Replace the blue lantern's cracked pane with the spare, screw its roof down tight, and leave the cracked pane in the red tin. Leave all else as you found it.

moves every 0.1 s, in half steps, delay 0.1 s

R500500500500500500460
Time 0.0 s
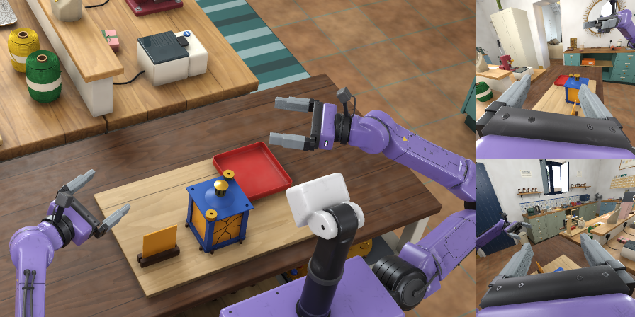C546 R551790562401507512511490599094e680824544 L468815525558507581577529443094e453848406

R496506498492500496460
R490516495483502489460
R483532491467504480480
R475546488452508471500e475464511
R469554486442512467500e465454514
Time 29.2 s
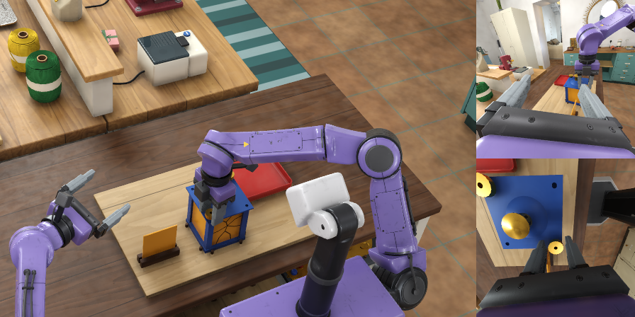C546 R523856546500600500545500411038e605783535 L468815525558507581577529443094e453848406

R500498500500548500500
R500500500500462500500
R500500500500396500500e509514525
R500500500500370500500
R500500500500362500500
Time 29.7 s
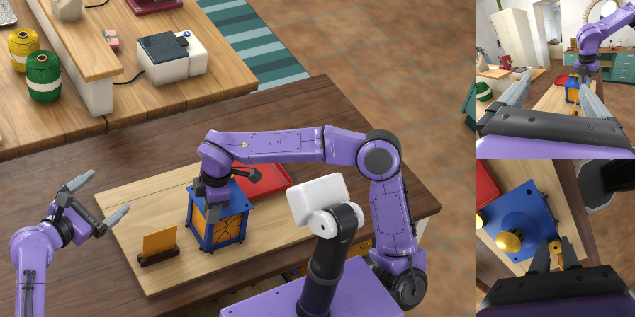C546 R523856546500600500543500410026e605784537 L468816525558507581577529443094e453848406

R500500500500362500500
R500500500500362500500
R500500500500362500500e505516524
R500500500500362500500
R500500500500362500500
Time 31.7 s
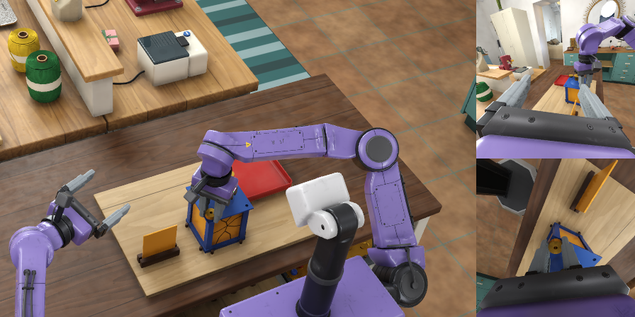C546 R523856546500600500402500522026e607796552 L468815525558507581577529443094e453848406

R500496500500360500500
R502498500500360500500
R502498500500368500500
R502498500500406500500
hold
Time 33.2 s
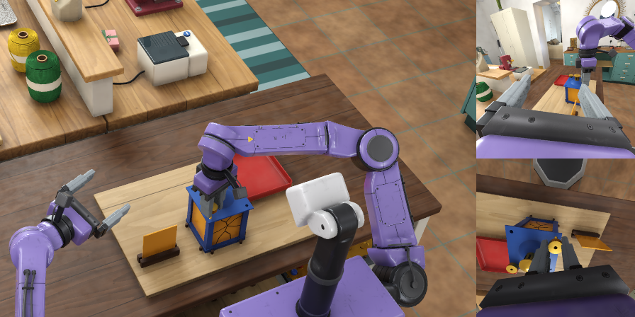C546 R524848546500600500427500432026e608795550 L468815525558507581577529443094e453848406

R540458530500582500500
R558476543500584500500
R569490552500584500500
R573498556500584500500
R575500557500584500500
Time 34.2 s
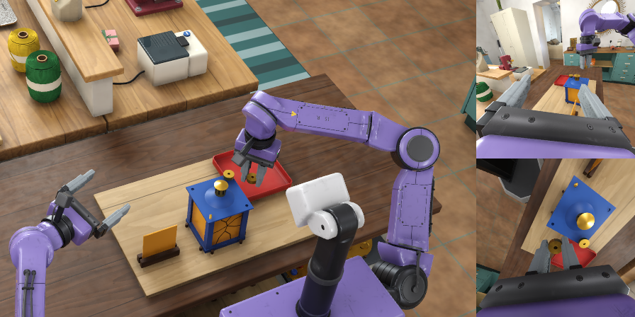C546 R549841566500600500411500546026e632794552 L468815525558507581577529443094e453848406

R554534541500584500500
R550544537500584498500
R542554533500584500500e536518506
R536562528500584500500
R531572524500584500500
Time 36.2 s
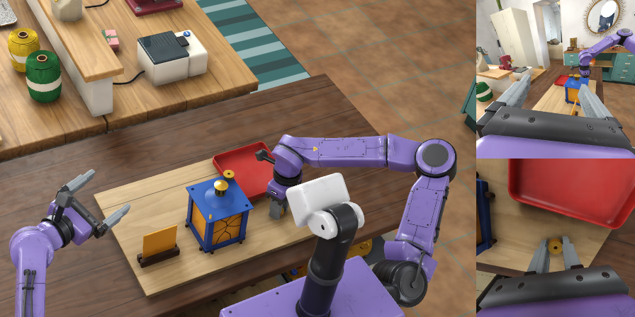C546 R568888581500600499557500582042e647812561 L468815525558507581577529443094e453848406

hold
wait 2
R500486500500514500503
R500472500500532500500
R496450500500554500500
R494438498500570500500
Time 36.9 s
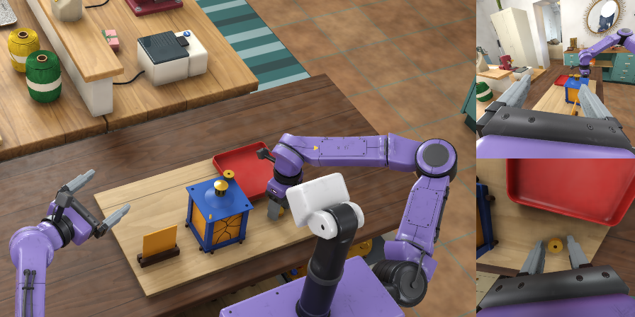C546 R568886581500600499565501576045e648810560 L468815525558507581577529443094e453848406

R490428499500578500500
R488426499500582498500
R484424499500584498500
R482426499500584500500
R482426499500584500500
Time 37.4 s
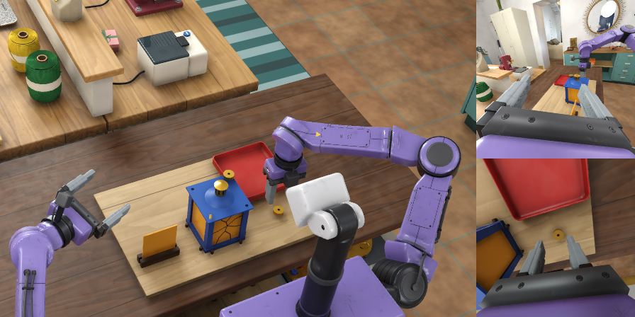C546 R566870581500600500596500528045e646804557 L468815525558507581577529443094e453848406

R482426499500584500500
R478430499500584500500
R476434499500584500500
R470442498500584500500
R466448500500584500500
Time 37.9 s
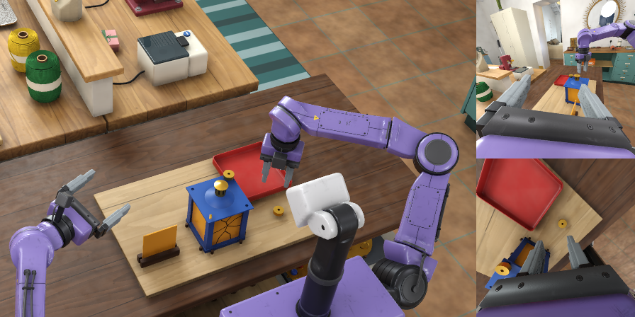C546 R562856580500600500594500467045e641799554 L468815525558507581577529443094e453848406

R460454498500584500500
R454460497500584500500
R450468497500584500500
R444476499500584500500
R438484498500584500500
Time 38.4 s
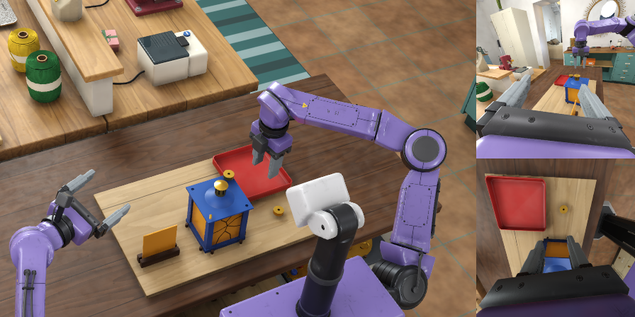C546 R552847580500600500558500418045e631794553 L468815525558507581577529443094e453848406

R434490498500584500500
R430496496500584502500
R430498496500580502500
R440500496500568502500
R454502497500552500500
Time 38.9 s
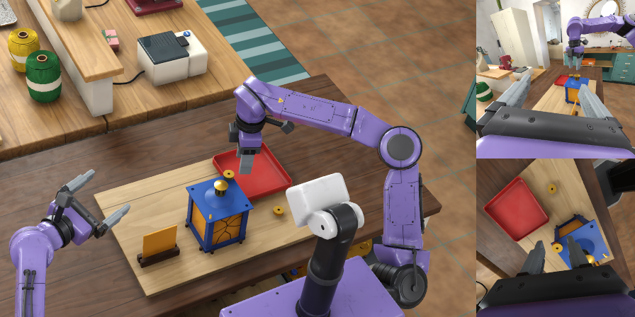C546 R538845579500600500501500400045e616794552 L468815525558507581577529443094e453848406

R470500500500534500500
hold
hold
R500500500500502502500
R500500500
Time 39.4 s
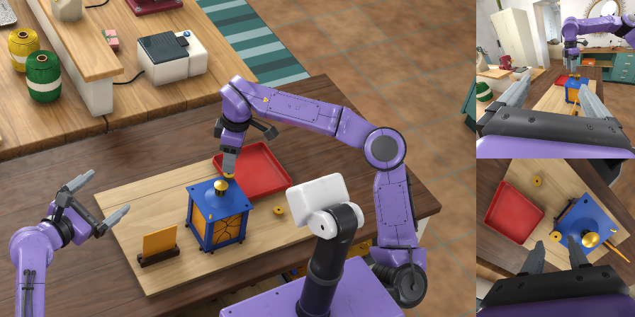C546 R533845579500600500481500402045e612794551 L468815525558507581577529443094e453848406

hold
hold
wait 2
R500522500500500500496
R500544498
R500562498
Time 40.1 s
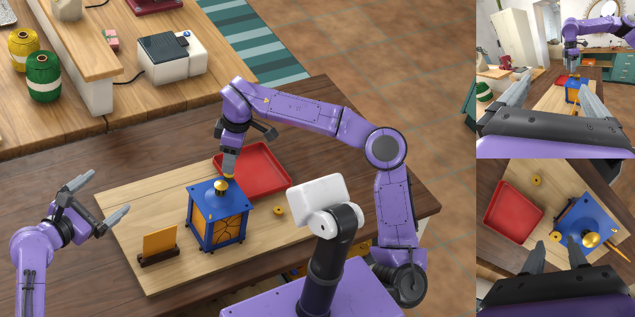C546 R533848579500600500481500402041e613795553 L468815525558507581577529443094e453848406

R500560500
R502544500
R502524500
hold
hold
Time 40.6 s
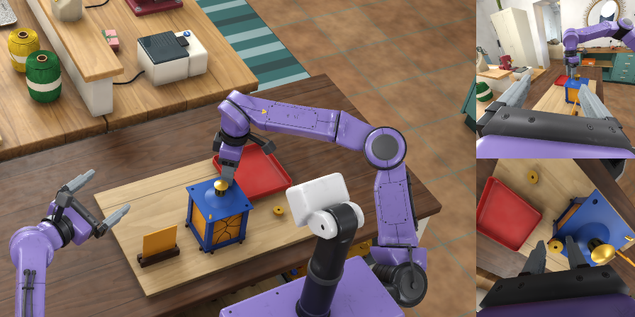C546 R533856579500600500481500402041e614798555 L468815525558507581577529443094e453848406

hold
R500500500500500500471
hold
hold
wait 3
R500498500500458500500
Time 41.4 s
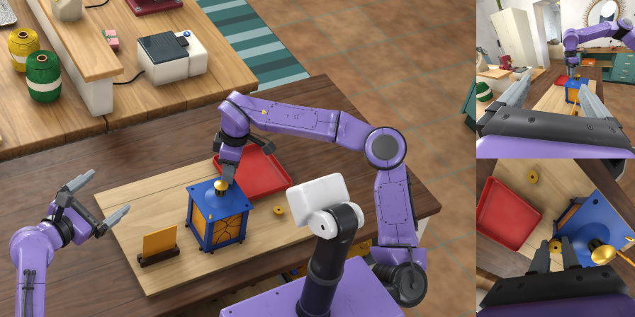C546 R533857579500600500481500402025e614798555 L468815525558507581577529443094e453848406

R500498500500414500500
R500498500500380500500
R500498500502370500500
R500498500502368500500
R500498500502368500500
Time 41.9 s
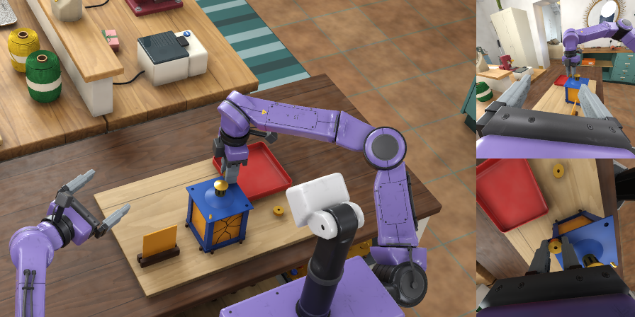C546 R533856579500600500546500411025e614799556 L468815525558507581577529443094e453848406

R500498500500366500500
R500500500500366500500
R500500500500366500500
R500498500500368500500
R500498500500368502500
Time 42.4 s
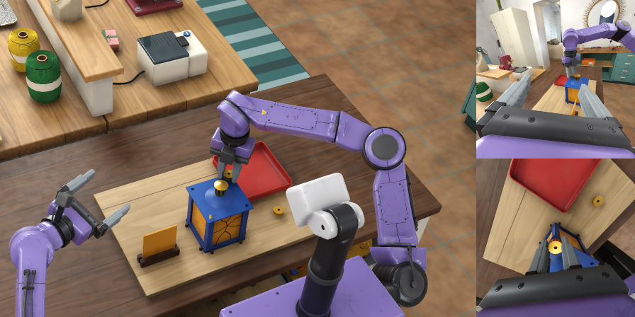C546 R533856579500600500599500488025e614800557 L468815525558507581577529443094e453848406

R500498500500366502500
R500498500500366502500
R500500500500366502500
R500500500500368500500
R500498500500368500500
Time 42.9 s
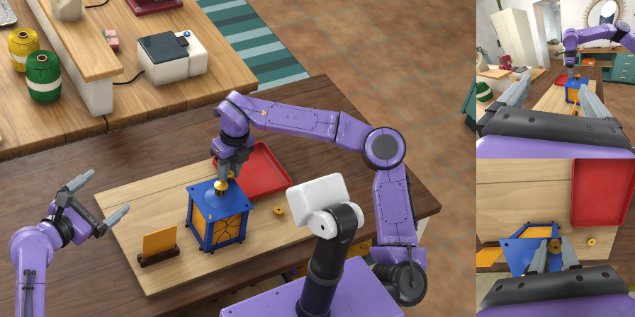C546 R533856579500600500566500575025e614801558 L468815525558507581577529443094e453848406

R500498500500366500500
R500498500500366500500e500498498
R500498500500366500500
R500500500500368500500
R500500500500366500500
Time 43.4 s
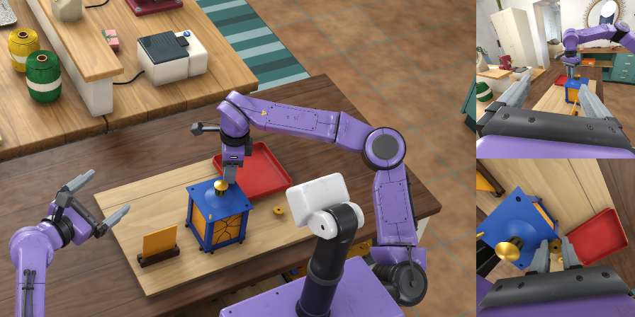C546 R533856579500600500475500597025e614802558 L468815525558507581577529443094e453848406

R500500500500366500500
R500500500500366500500
R500500500500368500500
R500500500500368500500
R500500500500368500500
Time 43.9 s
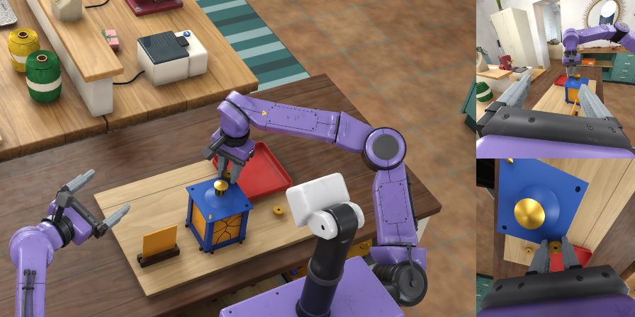C546 R533856579500600500410500543025e615802558 L468815525558507581577529443094e453848406

R500500500500366500500
R500500500500374500500
R500500500500410500500
R500500500500452500500
hold
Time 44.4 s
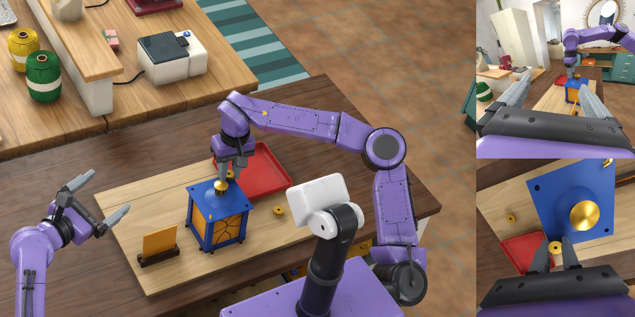C546 R533856579500600500410500456025e615803559 L468815525558507581577529443094e453848406

hold
hold
hold
R500500500500542500513
R500500500500586500500
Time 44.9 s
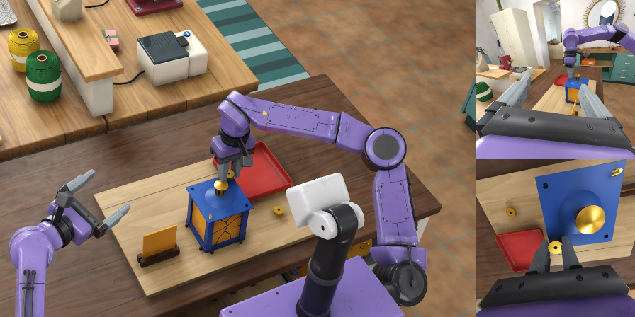C546 R533856579500600500412500453027e615803559 L468815525558507581577529443094e453848406

R500500500500618500500
R500498500500630500500
R500498500500632500500e498492496
R500500500500632500500
R500500500500632500500
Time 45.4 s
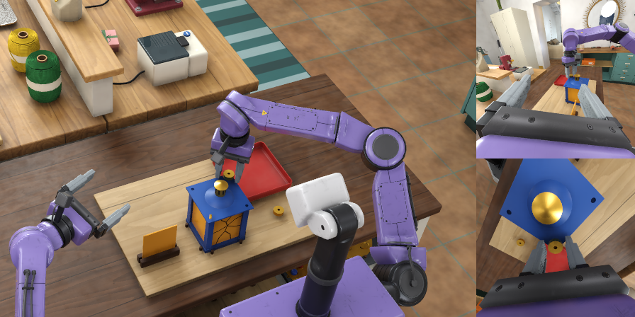C546 R533856579500600500409500541038e614802558 L468815525558507581577529443094e453848406

R502500500500632500500
R502500500500632500500
R500500500500632500500
R500500498500634500500
R500498498500634500500
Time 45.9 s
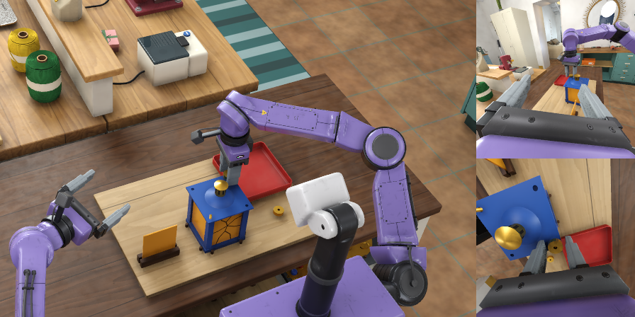C546 R533856579500600500482500598038e614802558 L468815525558507581577529443094e453848406

R500498500500632500500
R500500500500632500500
R500500500500632500500
R500500500500632500500e500492494
R500500500500632500500
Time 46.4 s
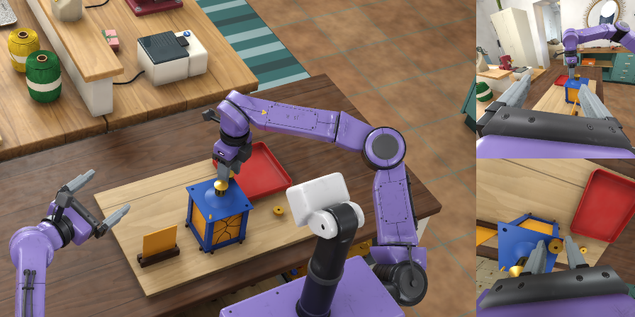C546 R533856579500600499571500571038e614801558 L468815525558507581577529443094e453848406

R500500500500632500500
R500500500500634500500
R500500500500634500500
R500500500500634500500
R502500500500632500500
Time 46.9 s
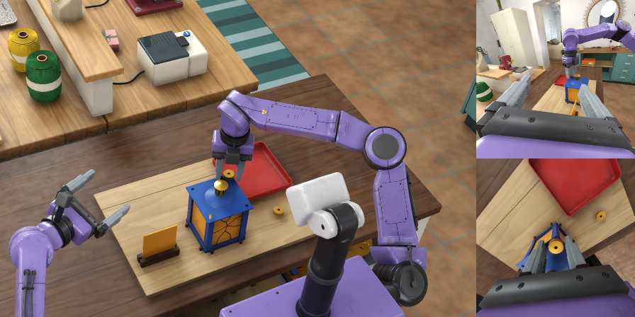C546 R533856579500600500598500481038e614800557 L468815525558507581577529443094e453848406

R502500500500632500500
R502500500500632500500
R500500500500632500500
R500500500500632500500
R500500500498632500500e495490490
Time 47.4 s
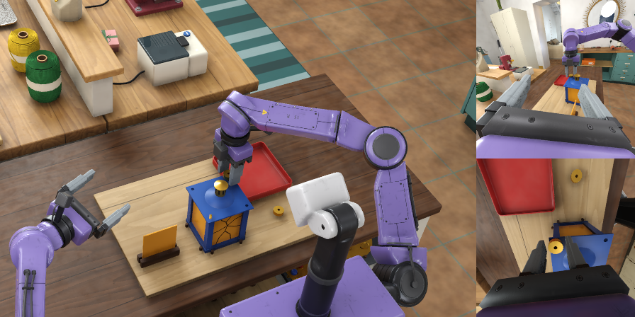C546 R533856579500600500541501409038e614799556 L468815525558507581577529443094e453848406

R500498500498618500474
R500498500500548500500
R500498500500464500500
R500498500500402500500
R500498500500376500500
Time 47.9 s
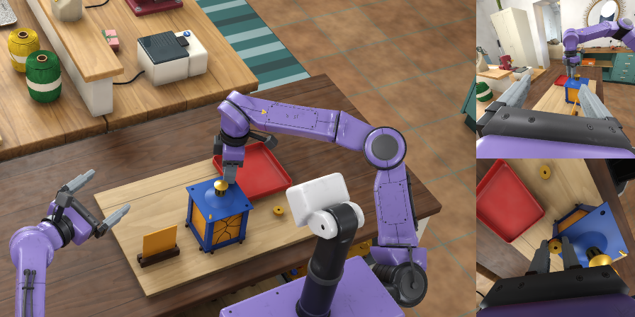C546 R533856579500600500521500402026e614798555 L468815525558507581577529443094e453848406

R500498500500368500500
R500498500500366500500
R500498500500366500500
R500498500500368500500
R500498500500368500500
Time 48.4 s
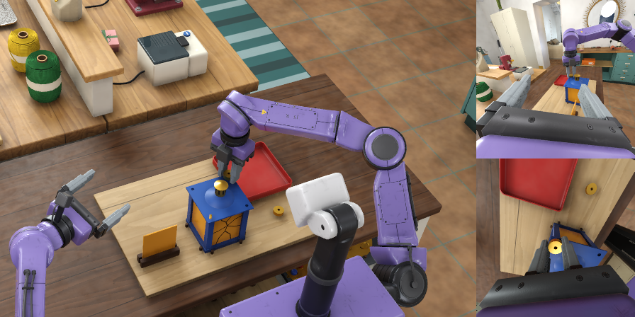C546 R533856579500600500592500461026e614800556 L468815525558507581577529443094e453848406

R500498500500368500500
R500498500500366500500
R500498500500366500500
R500498500500366500500
R500498500500366500500
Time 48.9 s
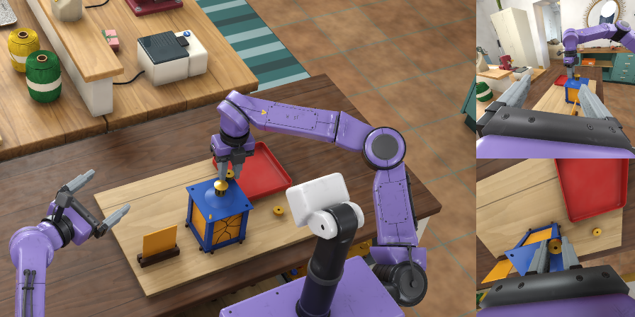C546 R533856579500600500584500554026e614801557 L468815525558507581577529443094e453848406

R500498500500368500500
R500498500500368500500
R500498500500368500500
R500498500500366500500
R500498500500366500500
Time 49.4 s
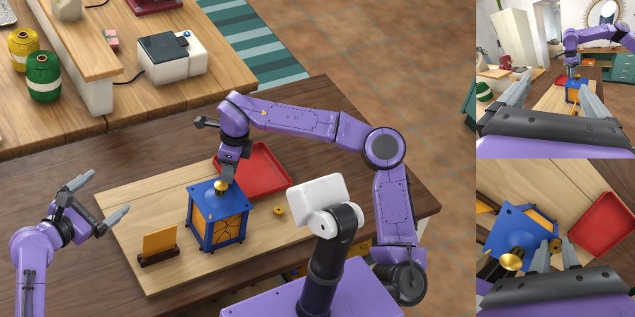C546 R533856579501600500513500599026e614801558 L468815525558507581577529443094e453848406

R500498500500366500500
R500498500500366500500
R500498500500366500500
R500498500500368500500
R500498500500368500500
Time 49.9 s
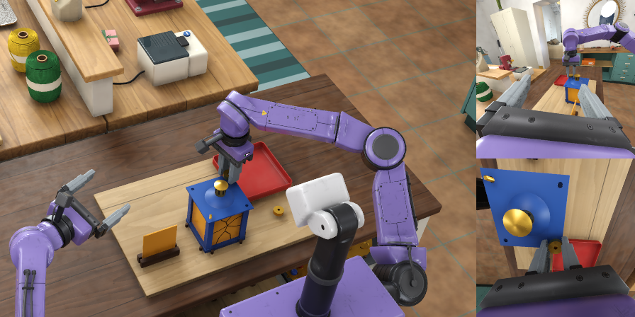C546 R533856579500600500419500558026e614802558 L468815525558507581577529443094e453848406

R500498500500368500500
R500498500500366500500
R500498500500366500500
R500498500500374500500
R500498500500410500500
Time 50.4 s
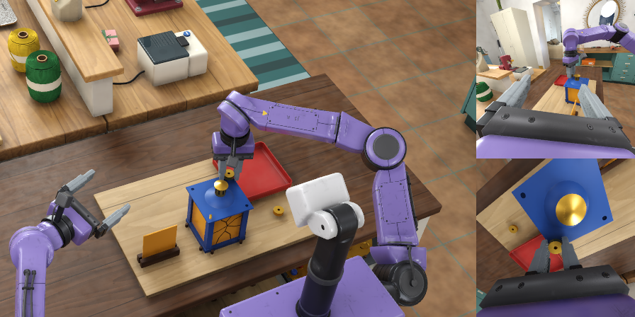C546 R533856579500600500406500467026e615803559 L468815525558507581577529443094e453848406

R500498500500452500500
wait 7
R500496500
hold
hold
R500496500500542500512
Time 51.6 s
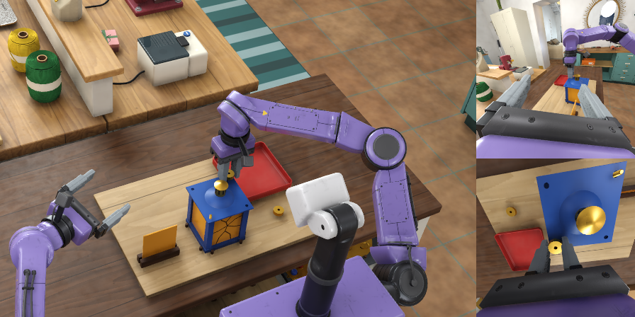C546 R533856579500600500415500448026e615803559 L468815525558507581577529443094e453848406

R500496500500586500500
R500500498500618500500e496492494
R500502500500630500500
R500500500500632500500
R502500500500632500500
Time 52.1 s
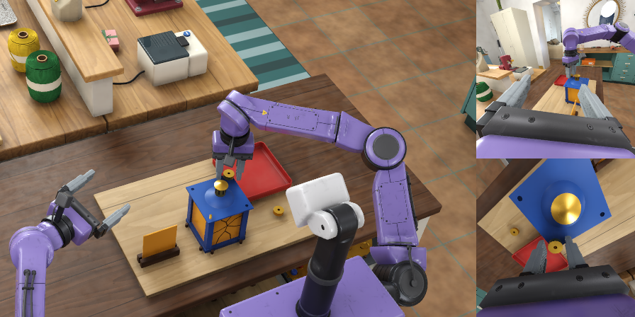C546 R533856579500600501401500512038e614802558 L468816525558507581577529443094e453848406

R502500500500632500500
R502500500500632500500
R500500500500632500500
R500500498500632500500
R500500498500632500500
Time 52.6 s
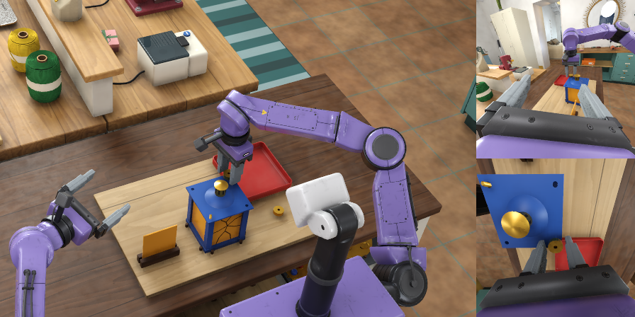C546 R533856579501600500453500588038e614801558 L468815525558507581577529443094e453848406

R500500500500632502500
R500500500500632502500
R500500500500634500500
R500498500500634500500
R500498500500632500500
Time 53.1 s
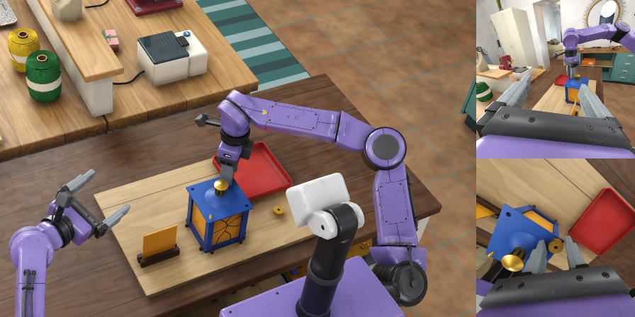C546 R533856579500600500546500589038e614801558 L468815525558507581577529443094e453848406

R500500500500632500500e498492494
R500500500500632500500
R500500500500632500500
R500500500500632500500
R500500500500632500500
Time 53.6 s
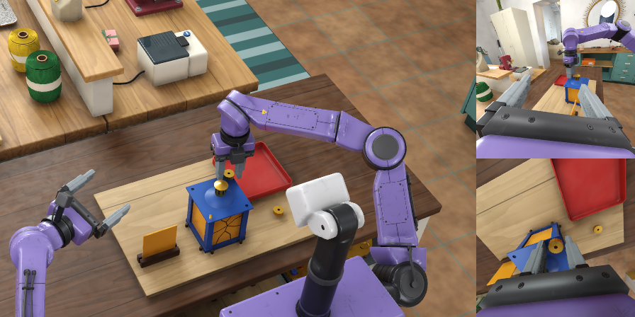C546 R533856579500600500599500512038e614800557 L468815525558507581577529443094e453848406

R502500500500632500500
R502500500500632500500
R500500500500634500500
R500500500500634500500
R500500500500632500500
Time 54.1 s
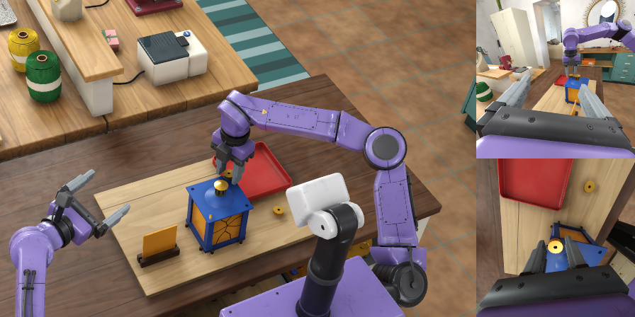C546 R533856579500600500566500425038e614799556 L468815525558507581577529443094e453848406

R500500500500632500500
R500500500500618500474
R500498500500548500500
R500498500500464500500
R500498500500402500500
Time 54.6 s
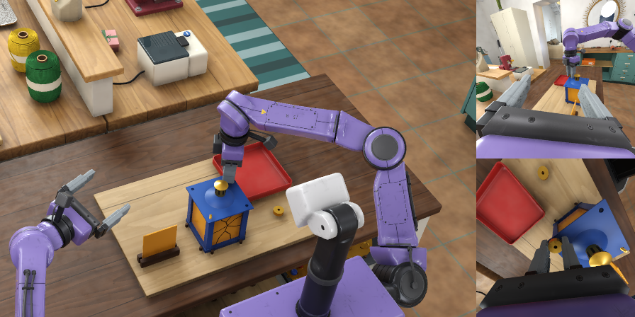C546 R533856579500600500501500400026e614798555 L468815525558507581577529443094e453848406

R500498500500376500500
R500498500500368500500
R500498500500368500500
R500498500500368500500
R500498500500368500500e500500500
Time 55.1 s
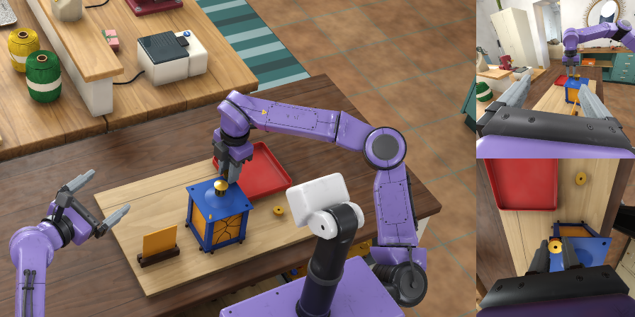C546 R533856579500600500578500438026e614800557 L468815525558507581577529443094e453848406

R500498500500366500500
R500498500500366500500
R500498500500368500500
R500498500500368500500
R500498500500368500500
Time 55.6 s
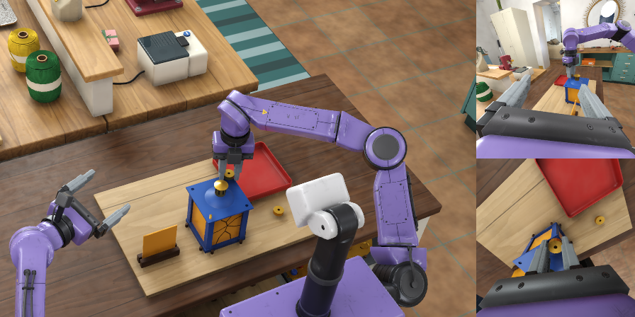C546 R533856579500600500598500520026e614800557 L468815525558507581577529443094e453848406

R500498500500368500500
R500498500500368500500
R500498500500366500500
R500498500500366500500
R500498500500366500500
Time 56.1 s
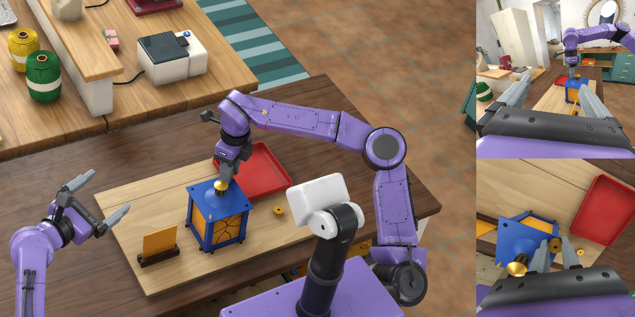C546 R533856579500600500530500595026e614801558 L468815525558507581577529443094e453848406

R500498500500368500500
R500498500500368500500
R500498500500368500500
R500498500500368500500
R500498500500368500500
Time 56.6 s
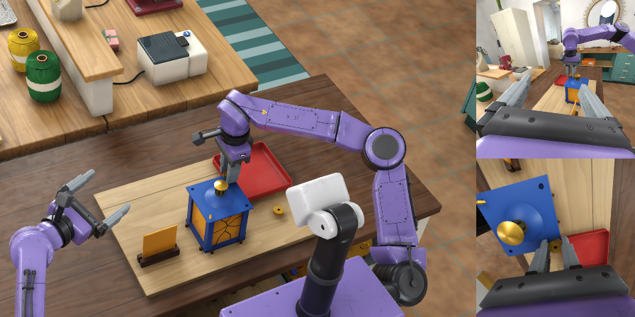C546 R533856579501600500439500579026e614802558 L468815525558507581577529443094e453848406

R500498498500368500500
R500498498500366500500
R500498498500366502500
R500498498500366502500
R500498498500374500500
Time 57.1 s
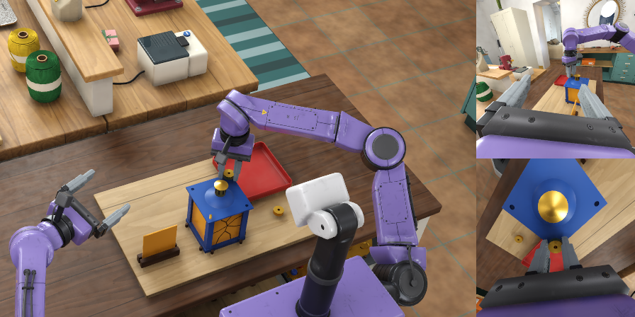C546 R533856579500600500400500494026e615803559 L468816525558507581577529443094e453848406

R500498498500410500500
hold
hold
hold
hold
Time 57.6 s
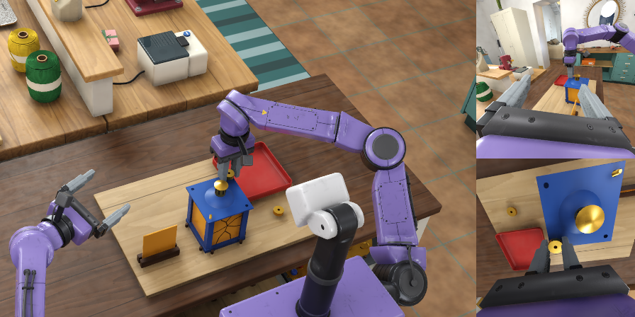C546 R533856579500600500415501448026e614803559 L468816525558507581577529443094e453848406

R500498498500542502512
R500498498500586502500
R500498498500618500500e500492494
R502500500500630500500
R500500502500632500500
